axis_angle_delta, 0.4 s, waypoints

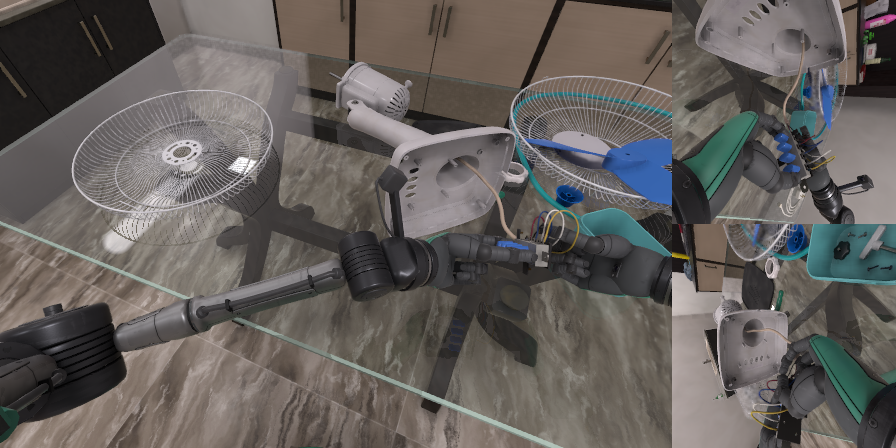R 482 -198 148, 23 97 7, 60 -8 -80, 0, tips 18 37 107, 21 52 109, 7 45 62, -10 43 56, -22 42 50. L 437 -157 149, 8 -100 5, -68 -1 74, 59, tips 15 -9 124, 23 -82 126, 6 -85 126, -10 -43 56, -22 -41 51. Camera 128 16 542, 62 14 -77, 20 -98 -2

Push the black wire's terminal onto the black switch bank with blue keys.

right position: -1.3 -0.4 -0.5; rotation: -0.23 0.97 0.01 14.0; thumb: 0.0 0.8 -0.5; index: -0.1 -0.7 -0.5; ring: 0.0 -0.1 0.0; little: 0.1 0.0 0.0
left position: -1.1 -0.4 0.4; rotation: -0.18 0.98 0.07 13.7; gripper: 4.5; thumb: 0.5 -4.5 -1.2; index: -0.2 2.6 -0.5; middle: -0.1 2.4 -0.6; ring: 0.0 0.0 0.0; little: 0.0 0.0 0.0
